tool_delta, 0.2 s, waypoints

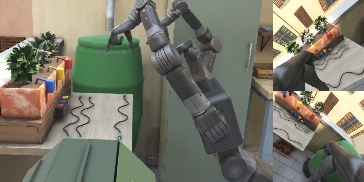R 128 316 1888, 0 100 0, -100 0 0, 72, tips 15 -12 123, 15 105 124, 6 44 74, -10 40 66, -22 39 60. L -63 295 1551, 0 100 0, 100 0 0, 72, tips 15 12 123, 15 -105 124, 6 -44 74, -10 -40 66, -22 -39 59. Base. Camera 600, 1 30 95, 100 -4 0

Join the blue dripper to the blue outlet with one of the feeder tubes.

R505501499500500500499t500500500i500500500m500500500r500500500l500500500 L495499500500500500501t500500500i500500500m500500500r500500500l500500500 B510552500
